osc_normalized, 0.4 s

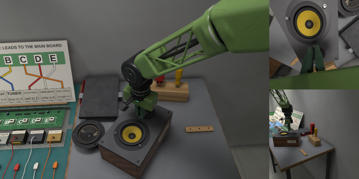R 816 117 155, 0 0 -100, 94 34 0, 8. Base. Camera 423 446 840, 55 -42 -72, -63 -78 -2

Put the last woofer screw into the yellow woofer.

[0.001, 0.008, -0.030, 0.000, 0.000, 0.000, 1.00, 0.000, 0.000, 0.000]
